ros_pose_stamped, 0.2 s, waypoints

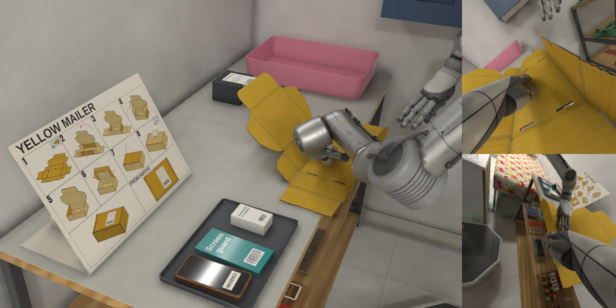R 283 -282 880, -9 -12 -99, 56 82 -15, 37, tips 30 105 101, 28 150 111, 5 166 110, -19 156 105. L 517 5 760, 1 -8 -100, -11 99 -8, 40, tips 30 -104 100, 29 -155 104, 5 -165 110, -19 -156 105. Base. Camera 210 1111 1512, 40 -75 -52, -88 -48 2
right_pose: {position: {x: 0.2827, y: -0.2825, z: 0.8801}, orientation: {x: -0.295, y: -0.953, z: 0.072, w: 0.023}}
right_gripper: {position: 0.0369}
right_thumb: {thumb_x: 0.0304, thumb_y: 0.1047, thumb_z: 0.1011}
right_index: {index_x: 0.0283, index_y: 0.1497, index_z: 0.1110}
right_middle: {middle_x: 0.0047, middle_y: 0.1659, middle_z: 0.1102}
right_ring: {ring_x: -0.0194, ring_y: 0.1562, ring_z: 0.1053}
left_pose: {position: {x: 0.5170, y: 0.0049, z: 0.7604}, orientation: {x: -0.054, y: 0.998, z: -0.041, w: 0.003}}
left_gripper: {position: 0.0396}
left_thumb: {thumb_x: 0.0304, thumb_y: -0.1042, thumb_z: 0.1004}
left_index: {index_x: 0.0290, index_y: -0.1547, index_z: 0.1041}
left_middle: {middle_x: 0.0050, middle_y: -0.1653, middle_z: 0.1104}
left_ring: {ring_x: -0.0191, ring_y: -0.1562, ring_z: 0.1051}
base: {forward: 0.0000, left: 0.0000, turn_left: 0.000}

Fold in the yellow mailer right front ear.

right_pose: {position: {x: 0.2832, y: -0.2828, z: 0.8799}, orientation: {x: -0.295, y: -0.953, z: 0.073, w: 0.023}}
right_gripper: {position: 0.0380}
right_thumb: {thumb_x: 0.0302, thumb_y: 0.1049, thumb_z: 0.1013}
right_index: {index_x: 0.0284, index_y: 0.1549, index_z: 0.1047}
right_middle: {middle_x: 0.0040, middle_y: 0.1652, middle_z: 0.1098}
right_ring: {ring_x: -0.0193, ring_y: 0.1560, ring_z: 0.1056}
left_pose: {position: {x: 0.5135, y: 0.0103, z: 0.7495}, orientation: {x: -0.045, y: 0.999, z: -0.009, w: -0.001}}
left_gripper: {position: 0.0375}
left_thumb: {thumb_x: 0.0285, thumb_y: -0.0960, thumb_z: 0.1096}
left_index: {index_x: 0.0289, index_y: -0.1547, index_z: 0.1042}
left_middle: {middle_x: 0.0110, middle_y: -0.1452, middle_z: 0.1281}
left_ring: {ring_x: -0.0192, ring_y: -0.1556, ring_z: 0.1059}
base: {forward: 0.0000, left: 0.0001, turn_left: 0.000}
